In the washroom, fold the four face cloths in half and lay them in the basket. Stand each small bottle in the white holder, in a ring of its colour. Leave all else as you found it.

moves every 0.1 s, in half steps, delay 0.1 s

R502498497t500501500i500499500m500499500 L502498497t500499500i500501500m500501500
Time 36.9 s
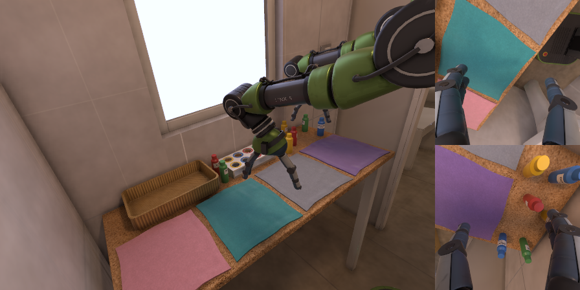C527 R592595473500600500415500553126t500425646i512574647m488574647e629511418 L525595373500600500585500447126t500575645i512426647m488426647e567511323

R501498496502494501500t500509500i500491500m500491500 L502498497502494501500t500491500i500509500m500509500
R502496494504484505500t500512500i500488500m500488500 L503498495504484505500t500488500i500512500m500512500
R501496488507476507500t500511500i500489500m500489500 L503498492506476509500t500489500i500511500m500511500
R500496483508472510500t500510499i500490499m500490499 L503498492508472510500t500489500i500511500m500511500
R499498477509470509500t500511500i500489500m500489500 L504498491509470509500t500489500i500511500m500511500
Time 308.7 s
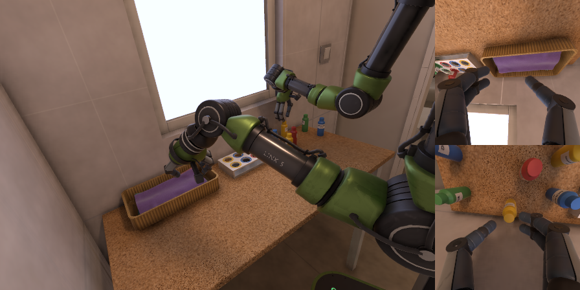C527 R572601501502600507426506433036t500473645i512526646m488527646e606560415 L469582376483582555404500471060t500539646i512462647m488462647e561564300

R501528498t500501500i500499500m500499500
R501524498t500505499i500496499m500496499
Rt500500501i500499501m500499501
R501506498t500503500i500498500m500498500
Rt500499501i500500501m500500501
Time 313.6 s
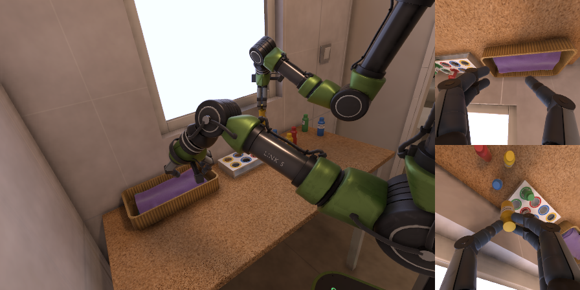C527 R538573474494600499477498403011t500486644i512515646m488514646e598559411 L469582376483582555404500471060t500539646i512462647m488462647e561564300

R427498451
R428496452
R430498454
R432498455
R433500456
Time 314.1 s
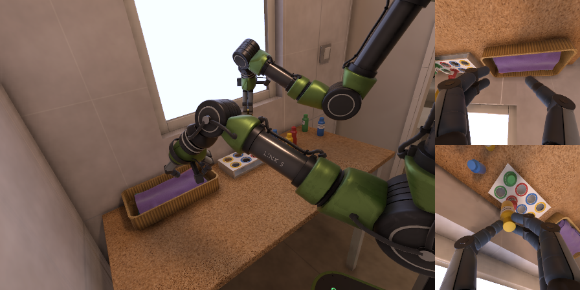C527 R522573464494600499477498403011t500486644i512515646m488514646e590557410 L469582376483582555404500471060t500539646i512462647m488462647e561564300

R434504454
R434510454
R436520455
R438528457
R444534461
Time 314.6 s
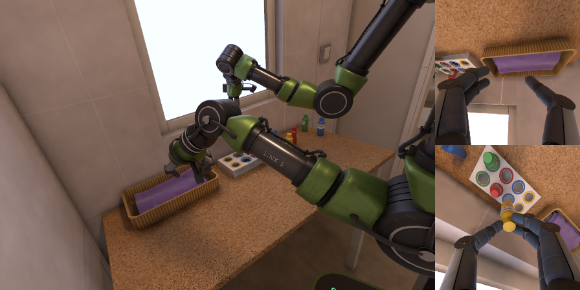C527 R506577453494600499477498403011t500486644i512515646m488514646e580553408 L469582375483582555404500471060t500539646i512462647m488462647e561564300

R452536467
R464538475
R472540481
R480546486
R485548490
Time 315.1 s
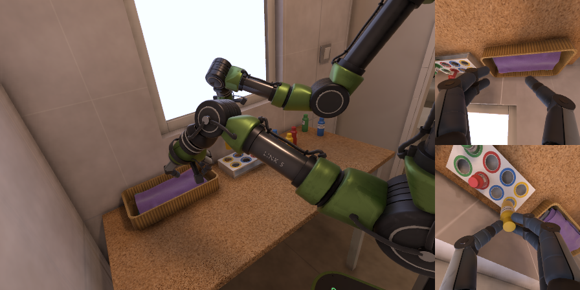C527 R498585448494600499477498403011t500486644i512515646m488514646e577552406 L469582375483582555404500471060t500539646i512462647m488462647e561564300

R490550493
R495548494
R498534496
hold
hold
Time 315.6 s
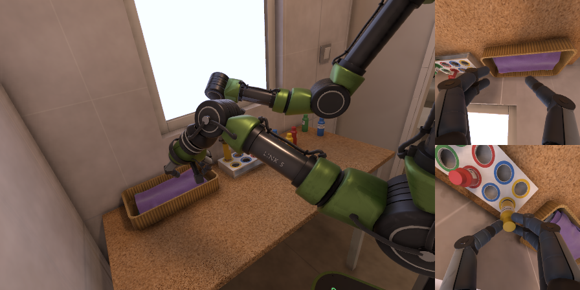C527 R496595446494600499477497403011t500486644i512515646m488514646e577552405 L469582375483582555404500471060t500539646i512462647m488462647e561564300

hold
R503498500
hold
R504500501499498504500
R504502501
R504504501499500504500
R503502500t500508498i500491497m500491497
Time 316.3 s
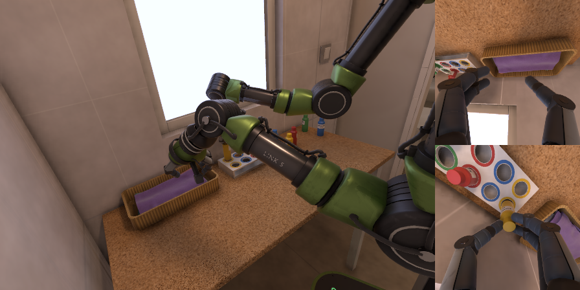C527 R496595446492600499478497403011t500486644i512515646m488514646e578553405 L469582375483582555404500471060t500539646i512462647m488462647e561564300

R503504500
R503506500
R503508500
R500510500
R500510500
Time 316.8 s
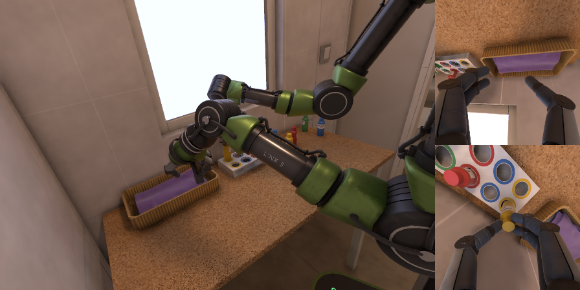C527 R496597446491600498477497403011t500485645i512514646m488513645e579553405 L469582375483582555404500471060t500539646i512462647m488462647e561564300

R501512498
R503512500
R503512500
R503512500
R503512500
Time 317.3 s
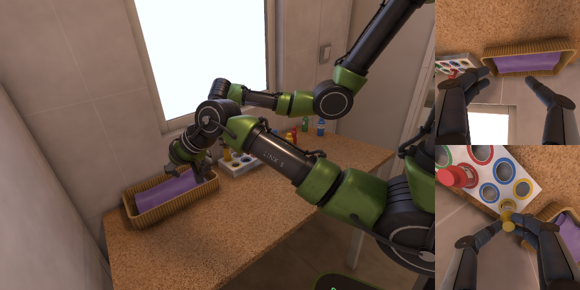C527 R496600447491600498477497403011t500485645i512514646m488513646e579553405 L469582375483582555404500471060t500539646i512462647m488462647e561564300

R501512498
R501512498
R501512498
R503512500t500510496i500492497
R503512500
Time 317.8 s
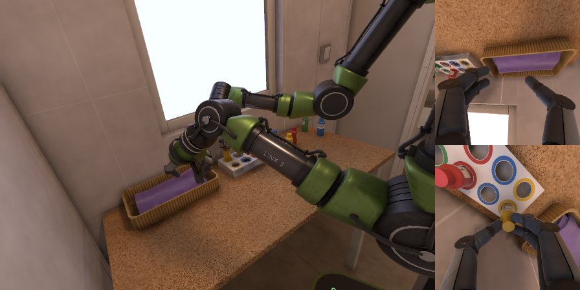C527 R496603447491600498477497403011t500485645i512514646m488513646e579553405 L469582375483582555404500471060t500539646i512462647m488462647e561564300

R503512500
R503510500
R503498500
hold
hold
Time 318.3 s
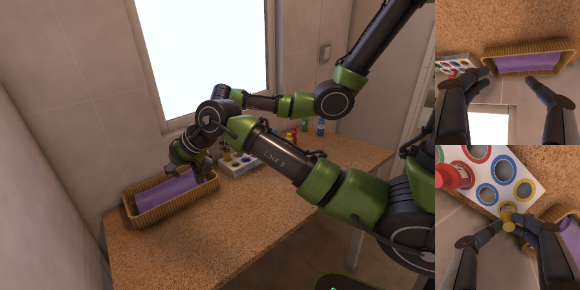C527 R496604446491600498477497403011t500486644i512514646m488513646e579553405 L470582375483582555404500471060t500539646i512462647m488462647e561564300

hold
hold
hold
Rt500506498i500495498m500495498
Rt500501500i500499500m500499500
Rt500499500i500501500m500501500
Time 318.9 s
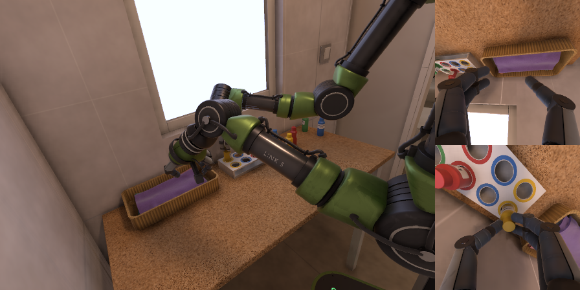C527 R496604447491600498477496403012t500485644i512515646m488514646e580554405 L469582375483582555404500471060t500539646i512462647m488462647e561564300

Rt500498500i500502500m500502500
Rt500498500i500502500
hold
Rt500496500i500504500m500505500
Rt500495500i500504500
Ri500504500m500505500
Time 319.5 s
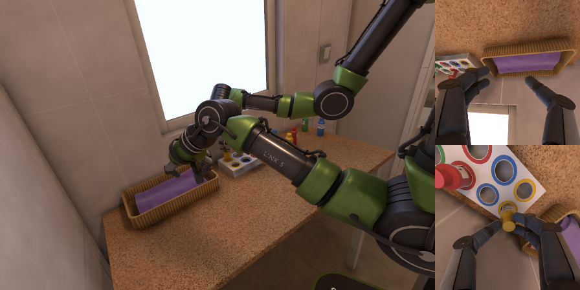C527 R496604447491600498477496403018t500482645i512517646m488517646e580553405 L469582375483582555404500471060t500539646i512462647m488462647e561564300

Rt500497501m500503501
Rt500497501i500503501m500503501
R503496500
R503490500t500498500m500502500
R503484500i500501500
R501478498
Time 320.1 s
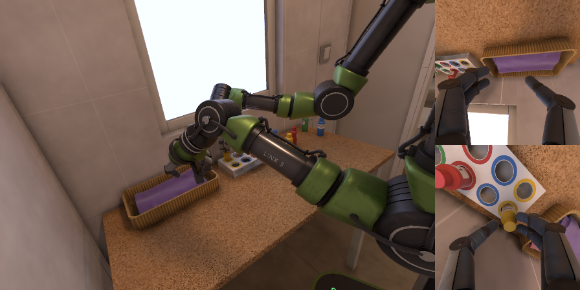C527 R496604447491600498477496403029t500476646i512523647m488523647e580554405 L469582375483582555404500471060t500539646i512462647m488462647e561564300

R501472498
R501468498t500499500i500501500m500501500
R503466500
R503470500i500501500
R503480500
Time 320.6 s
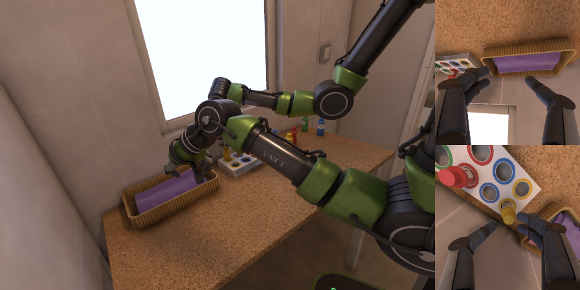C527 R496598446491600498477497403032t500475645i512524647m488524647e579553405 L469582375483582555404500471060t500539646i512462647m488462647e561564300

hold
hold
hold
R515484503t500499500i500501500m500501500
R531470507
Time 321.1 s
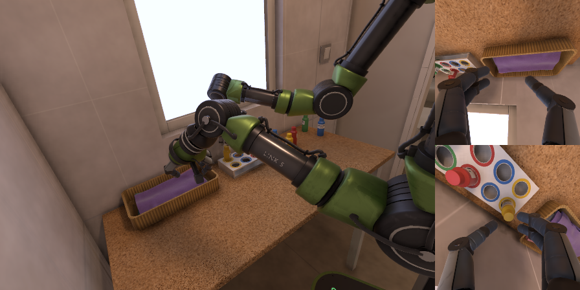C527 R496596446491600498477497403032t500475645i512524647m488524647e579553405 L469582375483582555404500471060t500539646i512462647m488462647e561564300

R548462512
R556468514501500498500t500499500i500501500m500501500
R565478516
R571490518501500496500t500499500i500501500m500501500
R578496521
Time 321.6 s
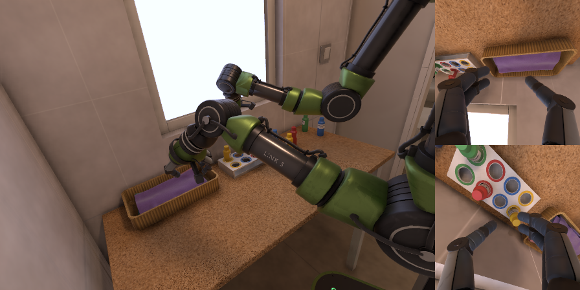C527 R507589449492600499477497403035t500473646i512525647m488525647e585556405 L469582375483582555404500471060t500539646i512462647m488462647e561564300

R586498521501500496500t500499500i500501500m500501500
R592500522501500496500
R596500523t500499500i500501500m500501500
R599500525501500496500
R599500525t500499500i500501500m500501500
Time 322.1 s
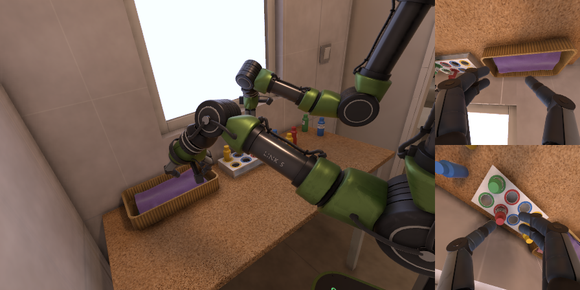C527 R526589455494600499477498403037t500472646i512526647m488526647e598561403 L469582375483582555404500471060t500539646i512462647m488462647e561564300

R599500525501500496500
R598500524501500496500i500501500m500501500
R594498522
R588498520501500496500t500499500i500501500m500501500
R579500519
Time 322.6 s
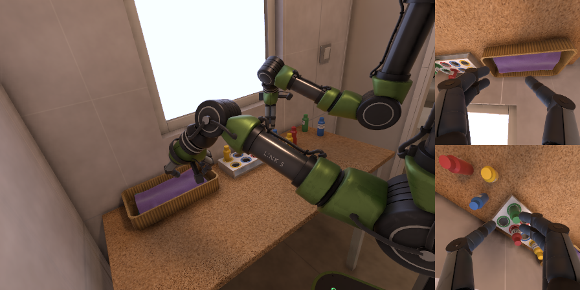C527 R547589460497600499477498403039t500471646i512527647m488527647e611563399 L469582376483582555404500471060t500539646i512462647m488462647e561564300

R573504517502500497500i500501500m500501500
R566516517502500497500
R559530514t500499500i500501500m500501500
R551542511
R543544508500500497500
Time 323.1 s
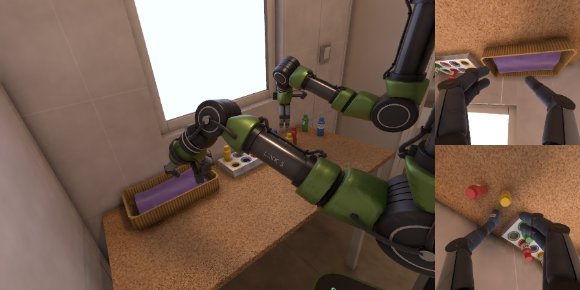C527 R562593464499600500477499403041t500470646i512528647m488528647e619564394 L469582376483582555404500471060t500539646i512462647m488462647e561564300

R528532505
R515514503501500498500
hold
hold
hold
R501506496t500501500i500499500m500499500
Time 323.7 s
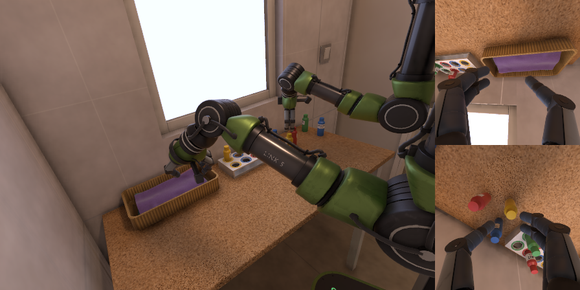C527 R566598465500600500477500403042t500470646i512529647m488529647e623564391 L469582376483582555404500471060t500539646i512462647m488462647e561564300

R503514492
R504522491t500504499i500496499m500497499
R503526492t500503500i500496500m500496500
R502528494t500503499i500497499m500497499
R501528496t500506499i500495499m500495499
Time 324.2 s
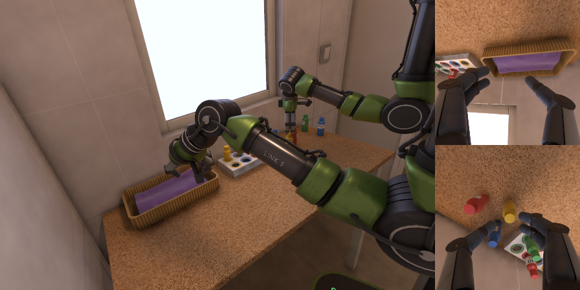C527 R567601464500600500477500403036t500473645i512526647m488527646e624564390 L469582376483582555404500471060t500539646i512462647m488462647e561564300

R501526498t500501500i500499500m500499500
R501524498t500504500i500496500m500497500
Rt500500501i500500501m500499501
R501508498t500503500i500498500m500498500
Rt500499500i500501500m500501500
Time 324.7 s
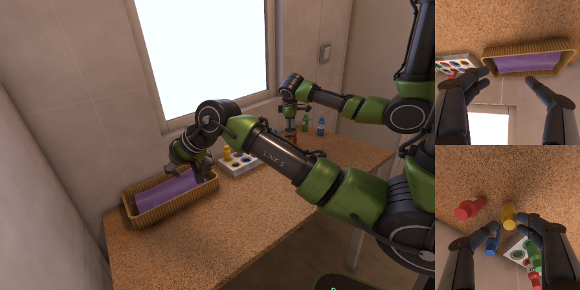C527 R566607464500600500477500403028t500477645i512522646m488523646e625564389 L469582376483582555404500471060t500539646i512462647m488462647e561564300

Rt500503500i500497500m500497500
Rm500498500
hold
Rt500503499i500497499m500498499
Rt500507498i500494499m500494499
Rt500499500i500499500m500501500
Rt500503500i500498500m500498500
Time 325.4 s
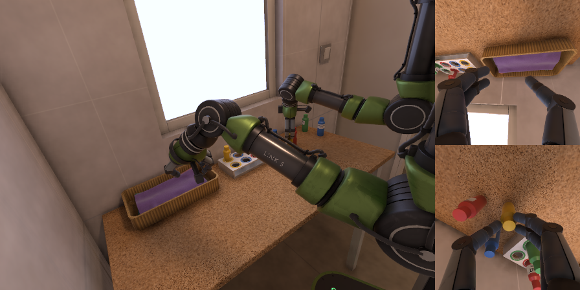C527 R566607464500600500477500403017t500483644i512517646m488518646e625564389 L469582376483582555404500471060t500539646i512462647m488462647e561564300

Rt500506498i500495498m500495499
Rt500511496i500491497m500491498
Rt500510496
Rt500508497i500491497m500494498
Rt500504499i500494498m500498499
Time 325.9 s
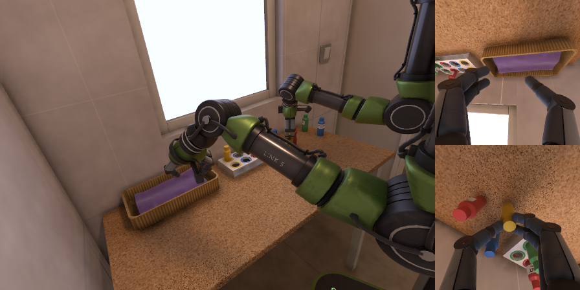C527 R566607464500600500477500403012t500486643i512515645m488515645e625564389 L469582376483582555404500471060t500539646i512462647m488462647e561564300

hold
hold
Ri500494499
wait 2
R502480497499500502500
R502462497496500502500
R503448492495500504500
R499444487
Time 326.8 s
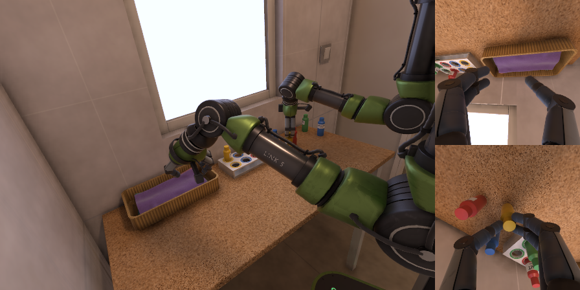C527 R567605464499600499477499403012t500485644i512515646m488515645e625564389 L469582376483582555404500471060t500539646i512462647m488462647e561564300

R489446473t500507498i500493497m500496499
R475446458t500508498i500492497m500495499
R462454446t500509497i500491496m500494498
R452460442
R444472444t500509497i500490497m500493498
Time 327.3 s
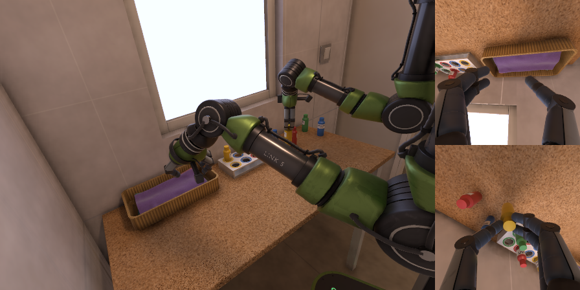C527 R563593458498600498478497403011t500486644i512515646m488514645e624564390 L470582376483582555404500471060t500539646i512462647m488462647e561564300

R438482449i500490497
R432488450
R427490451
R425492450
R424494452
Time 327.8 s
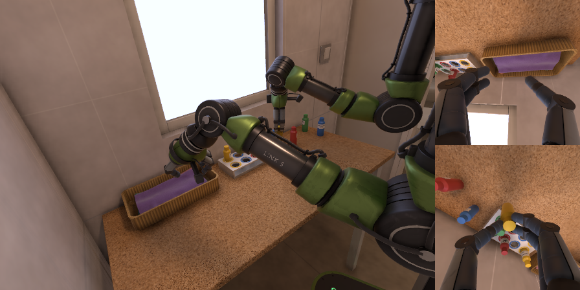C527 R549589446498600498477498403011t500486644i512515646m488514646e618564394 L469582376483582555404500471060t500539646i512462647m488462647e561564300

R422496458
R419496466t500506498i500493497m500497499
R415496475
R415496482
R415496485t500506498
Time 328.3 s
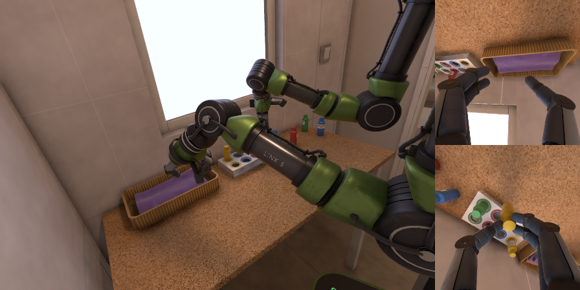C527 R531588438499600498477498403012t500486644i512515646m488514646e605563397 L469582375483582555404500471060t500539646i512462647m488462647e561564300

R419498487t500507497i500492497m500495498
R422500489t500508497i500491497m500494498
R425504492t500510496i500490496m500493497
R433510495
R441516498i500489496
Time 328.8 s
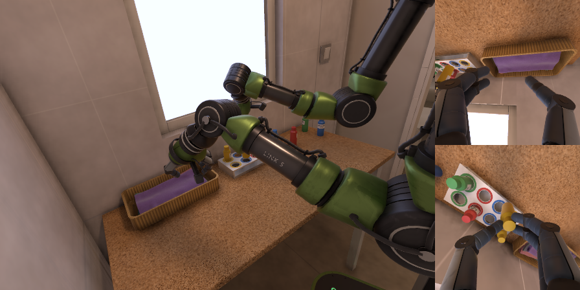C527 R513589435499600498477497403011t500486644i512515646m488514646e590559400 L469582375483582555404500471060t500539646i512462647m488462647e561564300

R456526496
R471532497
R487526498
R496514499
Rt500506498i500493498m500496499
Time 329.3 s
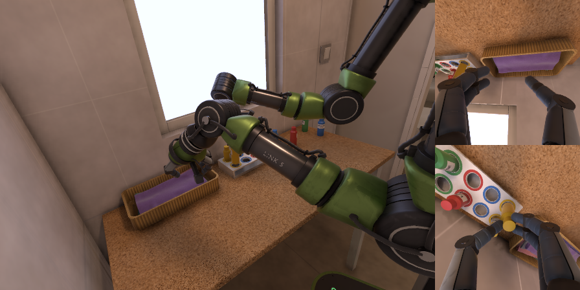C527 R504594434499600497477497403011t500486644i512515646m488514645e583556401 L469582375483582555404500471060t500539646i512462647m488462647e561564300

hold
hold
Ri500492497
R502500501
R502502501
R502504501
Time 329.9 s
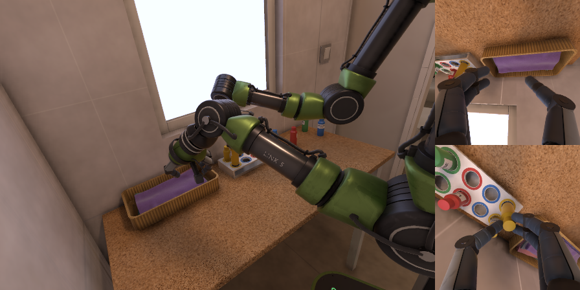C527 R503595435498600497478497403012t500486644i512515646m488514646e583556401 L469582375483582555404500471060t500539646i512462647m488462647e561564300

R501504498
R501506498
R501508498
R503510500
R503510500
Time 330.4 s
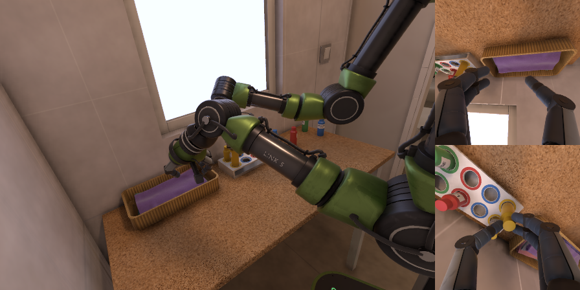C527 R503597435498600497477497403012t500486644i512515646m488514646e583556401 L469582375483582555404500471060t500539646i512462647m488462647e561564300

R503510500
R503512500
R503512500
R503512500
R503512500
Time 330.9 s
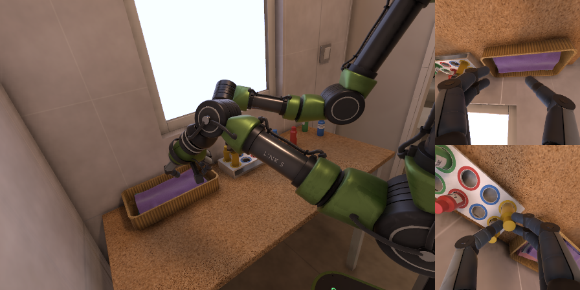C527 R503600435498600497477497403012t500486644i512515646m488514646e584556401 L469582375483582555404500471060t500539646i512462647m488462647e561564300

R503512500
R501512498
R501512498
R501512498
R503512500
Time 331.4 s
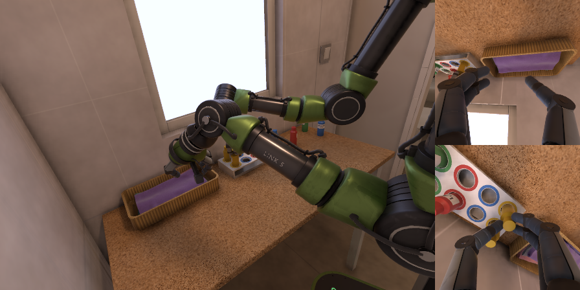C527 R503603434498600497477497403012t500486644i512515646m488514646e584556400 L469582375483582555404500471060t500539646i512462647m488462647e561564300

R502512501
R502512501
R503498500
Rt500507497i500491497m500495498
R503498500
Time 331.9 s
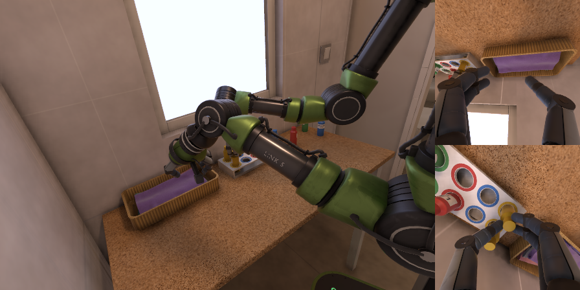C527 R503604434498600497477497403011t500486644i512515646m488514646e584556400 L469582375483582555404500471060t500539646i512462647m488462647e561564300

hold
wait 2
Rt500507498
R503498500501500498500t500503499i500496499m500498499
Rt500499500i500501500m500501500
Rt500498500i500502500m500502500
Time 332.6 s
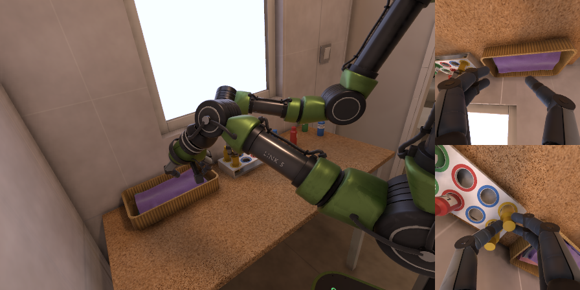C527 R503604435498600498477497403012t500485644i512515646m488514645e584556400 L469582375483582555404500471060t500539646i512462647m488462647e561564300

Rt500498500i500502500m500502500
hold
hold
Rt500497500i500503500m500504500
hold
Ri500503500m500503500
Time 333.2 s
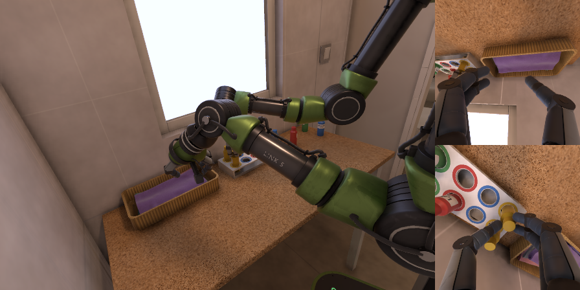C527 R503604435499600498477498403017t500483645i512517646m488517646e584556400 L469582375483582555404500471060t500539646i512462647m488462647e561564300

Rm500501500
Rt500496501i500504500m500503501
R502494501t500496501m500503501
R502488501t500496501m500503501
R502482501m500502500
R501476498
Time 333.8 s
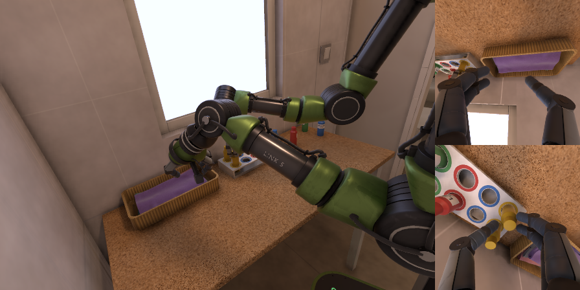C527 R503603435499600498477498403029t500477646i512523646m488522647e584556400 L469582375483582555404500471060t500539646i512462647m488462647e561564300

R501470498t500499500m500501500
R501466498t500498500i500501500m500502500
R503466500
R503474500
hold
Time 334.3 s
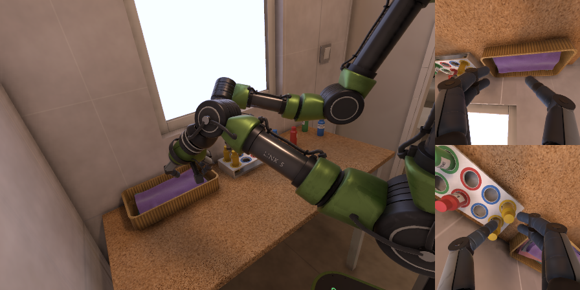C527 R503597435499600498478498403032t500474646i512524646m488524646e583556401 L469582375483582555404500471060t500539646i512462647m488462647e561564300

hold
hold
R504494501i500501500
R513482509
R525468520t500499500m500501500
R537464531
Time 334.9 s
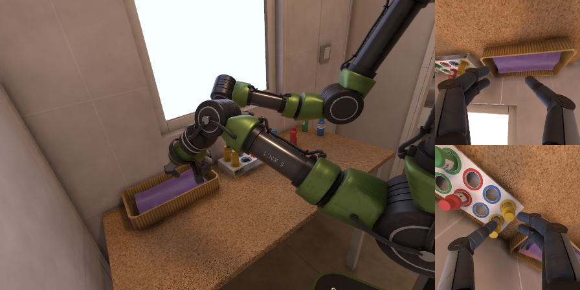C527 R504595435499600498477498403033t500474646i512525647m488525646e583556401 L469582375483582555404500471060t500539646i512462647m488462647e561564300

R545468536i500501500
R555480543
R559490548t500499500i500501500m500501500
R567496554
R571498559501500498500i500501500m500501500
